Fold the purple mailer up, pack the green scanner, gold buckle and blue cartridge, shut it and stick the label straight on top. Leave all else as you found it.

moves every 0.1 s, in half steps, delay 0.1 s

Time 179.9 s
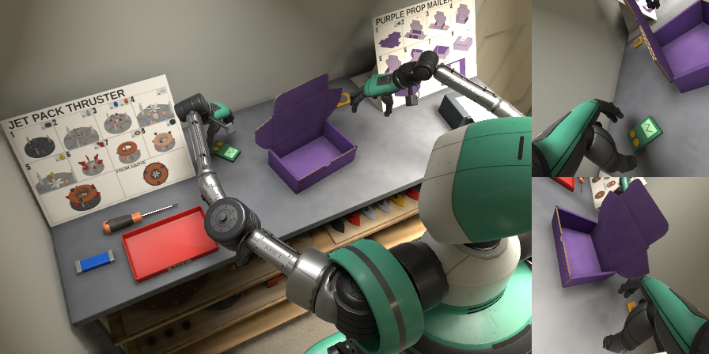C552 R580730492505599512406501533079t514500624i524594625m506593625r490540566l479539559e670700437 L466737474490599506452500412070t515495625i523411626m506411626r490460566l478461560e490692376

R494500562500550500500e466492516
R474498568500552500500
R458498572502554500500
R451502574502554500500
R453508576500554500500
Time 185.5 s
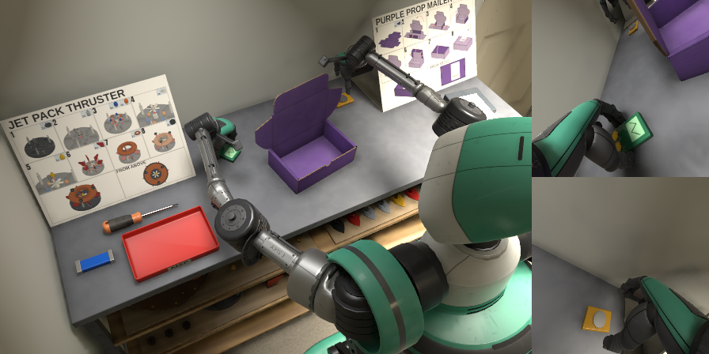C552 R564738531513599501482501598079t514500624i524594625m506593625r490540566l479539559e617692441 L469755474488599507453500412048t515488625i524426626m506425625r490460566l478461559e489701372

Lt501482498i499509498m500507499
Lt501485498i499510498m500507498r500500497l501500497
Lt501484498i499512498m500508498r500500497l501500498
Lr500500497l500500498
Lr500500497l500500498
hold
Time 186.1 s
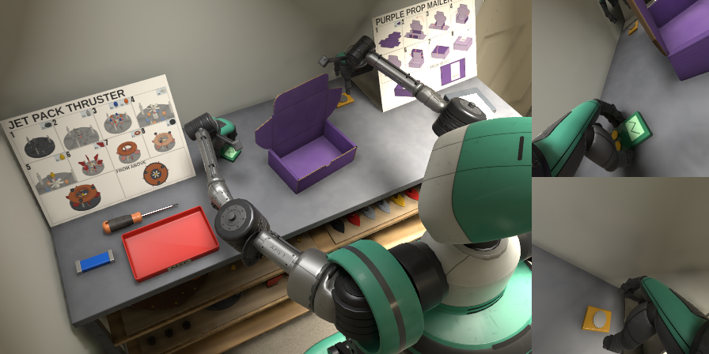C552 R564738531513599501482501598079t514500624i524594625m506593625r490540566l479539559e617692441 L469755473488599507453500412045t515486624i524426625m506426625r490460561l479460554e489702372

L498496498i499511498r500499497l500499498
L500468498
L500432498
L500406494r500499498l500499498
L502404482
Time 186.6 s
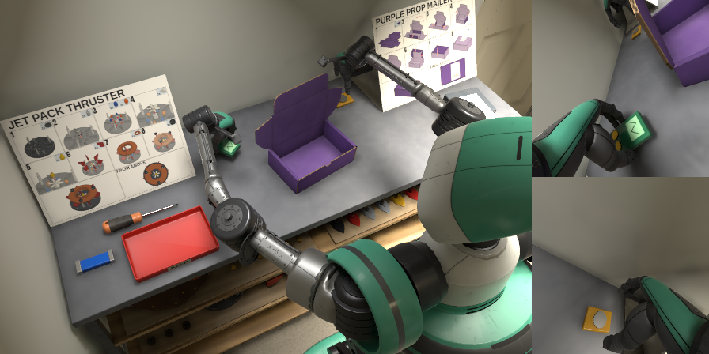C552 R563738531513599501482501598079t514500624i524594625m506593625r490540566l479539559e617692441 L468744473488599506453500412045t515486624i524426625m506426625r490459557l478459552e486697371

L504424450500506500500e456482444
L507454418500510500500r499498499e443496412
L515482400500512500500e445506396
L525496398500512500500
L541500402498512498500
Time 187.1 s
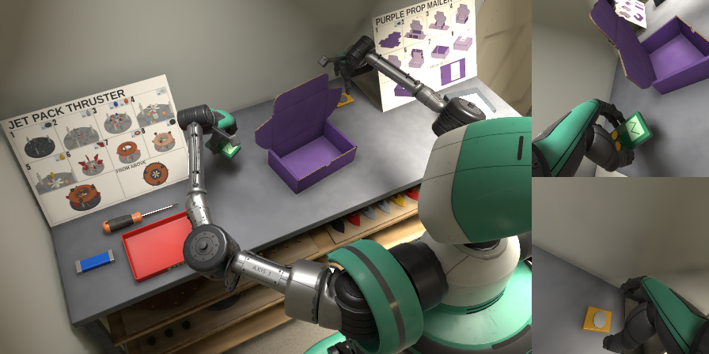C552 R563738531513599501482501598079t514500624i524594625m506593625r490540566l479539559e617692441 L471732452487599508446500416045t515486624i524426625m506426625r490457556l478459551e473696348

L557500410498512498500
L567502416498512498500
L573502425498512498500
L584500449498514498500
L594500481500516498500e498494494
